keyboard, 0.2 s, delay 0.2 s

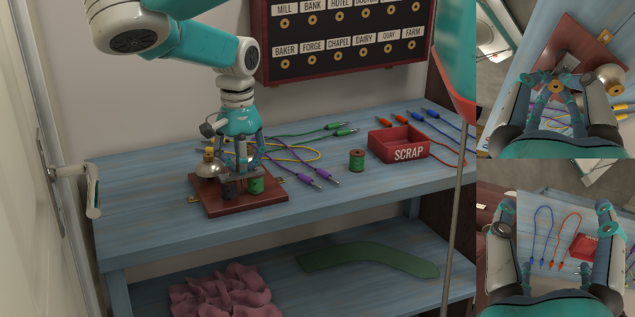R 510 343 961, 0 100 0, -98 0 22, 126, tips 0 -73 123, 72 0 123, 0 72 123, -72 0 123. L -18 445 841, 0 100 -1, -99 0 -13, 16, tips 0 15 122, 15 0 122, 0 -15 122, -15 0 122. Base. Camera 1324, -2 45 89, 100 5 0

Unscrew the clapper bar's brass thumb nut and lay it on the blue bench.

L> r1 q24 x15
